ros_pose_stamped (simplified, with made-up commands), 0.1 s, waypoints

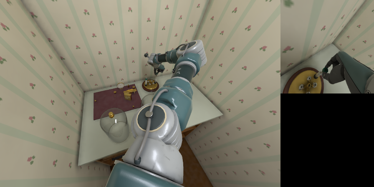R 142 -821 158, 9 -9 -99, -57 -82 2, 6, tips 15 32 125, 15 61 126, 7 45 62, -10 42 56, -22 42 51. Base. Head -73 49. Camera 73 -82 698, 20 -63 -75, -95 -30 0
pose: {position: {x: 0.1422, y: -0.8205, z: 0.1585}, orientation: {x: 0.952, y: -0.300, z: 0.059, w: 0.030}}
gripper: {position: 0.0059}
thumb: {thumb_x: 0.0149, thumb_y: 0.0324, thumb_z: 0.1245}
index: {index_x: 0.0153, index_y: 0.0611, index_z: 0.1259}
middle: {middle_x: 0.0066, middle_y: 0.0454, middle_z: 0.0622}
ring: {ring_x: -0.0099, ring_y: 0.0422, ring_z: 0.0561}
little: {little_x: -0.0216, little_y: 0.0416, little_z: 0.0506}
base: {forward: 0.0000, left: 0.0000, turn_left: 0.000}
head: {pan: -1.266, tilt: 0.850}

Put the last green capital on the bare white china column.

pose: {position: {x: 0.1428, y: -0.8224, z: 0.1545}, orientation: {x: 0.951, y: -0.300, z: 0.060, w: 0.032}}
gripper: {position: 0.0000}
thumb: {thumb_x: 0.0169, thumb_y: 0.0507, thumb_z: 0.1177}
index: {index_x: 0.0184, index_y: 0.0430, index_z: 0.1186}
middle: {middle_x: 0.0066, middle_y: 0.0455, middle_z: 0.0623}
ring: {ring_x: -0.0095, ring_y: 0.0410, ring_z: 0.0572}
little: {little_x: -0.0213, little_y: 0.0417, little_z: 0.0506}
base: {forward: -0.0001, left: -0.0002, turn_left: 0.000}
